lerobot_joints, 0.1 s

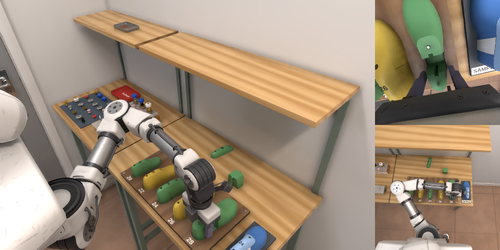R joints -41 104 81 133 -107 -87 -90, 540 -159 40, 0 0 -100, -5 -100 0, 54. Torso joints 519. Base. Camera 228 -512 765, 51 63 -59, 75 -66 -6
{"j1.pos": -41.1, "j2.pos": 104.4, "j3.pos": 80.9, "j4.pos": 133.4, "j5.pos": -106.6, "j6.pos": -86.8, "j7.pos": -90.1, "grip.pos": 49, "t1.pos": 519.0, "forward.pos": 0.0, "left.pos": 0.0, "turn_left.pos": 0.0}

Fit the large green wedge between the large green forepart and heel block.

{"j1.pos": -41.3, "j2.pos": 105.2, "j3.pos": 78.5, "j4.pos": 132.6, "j5.pos": -108.9, "j6.pos": -88.1, "j7.pos": -89.7, "grip.pos": 49, "t1.pos": 519.1, "forward.pos": 0.0, "left.pos": 0.0, "turn_left.pos": 0.0}
